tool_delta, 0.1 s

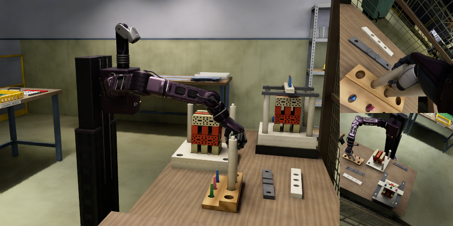R 247 400 1263, 0 100 0, 96 0 -28, 25, tips 13 19 105, 20 55 106, 5 56 105, -8 34 55, -18 33 49. Base. Camera 586, 0 21 98, 100 0 0

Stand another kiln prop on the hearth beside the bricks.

R500500494500500500484t501519495i499490497m500492497r500500497l501500498 B500500500
